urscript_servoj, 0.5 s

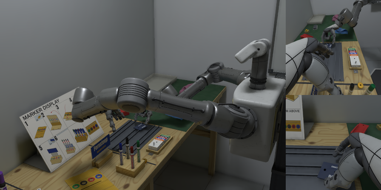R joints 66 57 -83 112 27 -46 121, 697 -105 49, 12 55 -83, 97 -23 -1, 39, tips 12 12 134, 17 89 135, 7 47 80, -11 43 71. L joints 107 61 -132 74 0 71 111, 621 221 209, -47 -17 -87, -35 94 0, 104, tips 9 10 133, 25 -112 135, 7 -113 135, -11 -113 131. Torso joints 631. Base. Camera -184 1319 916, 48 -79 -39, -86 -51 -3
servoj([1.1463, 0.9998, -1.4454, 1.9493, 0.4767, -0.8077, 2.1195]) # right
rq_move(158) # right
set_thumb([0.012, 0.012, 0.134]) # right
set_index([0.017, 0.089, 0.135]) # right
set_middle([0.007, 0.047, 0.080]) # right
set_ring([-0.011, 0.043, 0.071]) # right
servoj([1.8742, 1.0681, -2.3047, 1.2925, 0.0018, 1.2341, 1.9391]) # left
rq_move(0) # left
set_thumb([0.009, 0.010, 0.133]) # left
set_index([0.025, -0.112, 0.135]) # left
set_middle([0.007, -0.113, 0.135]) # left
set_ring([-0.011, -0.113, 0.131]) # left
set_torso([0.631])
set_base([0.000, 0.000, 0.0000])

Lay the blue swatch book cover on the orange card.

servoj([1.1293, 0.9719, -1.4409, 1.9332, 0.4527, -0.8270, 2.1366]) # right
rq_move(157) # right
set_middle([0.007, 0.048, 0.079]) # right
servoj([1.8737, 1.0675, -2.3047, 1.2914, 0.0021, 1.2347, 1.9389]) # left
set_base([0.000, 0.000, 0.0001])
